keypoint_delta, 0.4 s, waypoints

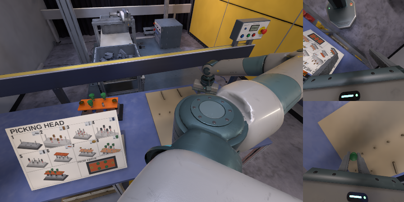R 299 635 611, 0 100 0, -93 0 38, 27. L -468 353 -14, 0 100 0, -46 0 -89, 128. Base. Head -62 45. Camera 720, 0 70 71, 100 0 0

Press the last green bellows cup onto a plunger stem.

R458481499475500510523499488 L499500501501500500501500500 B500500500
